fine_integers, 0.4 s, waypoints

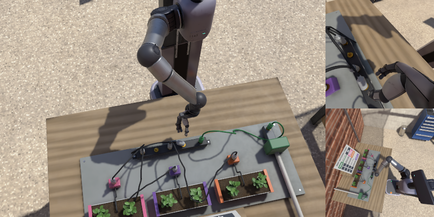R 498 -201 925, 68 -21 -70, -73 -28 -62, 38, tips 13 14 104, 20 64 106, 5 65 105, -8 34 56. Base. Camera 987 -450 2263, -42 13 -90, 30 95 0
49835,-20073,92507,-20660,16723,-10314,3778,1268,1411,10420,2033,6430,10559,522,6468,10493,-817,3405,5565,0,0,0

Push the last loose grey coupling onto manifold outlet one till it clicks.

53095,-22566,89716,-20468,16947,-10277,3769,1288,1438,10499,2062,6365,10564,520,6475,10489,-816,3372,5537,-1,-13,1
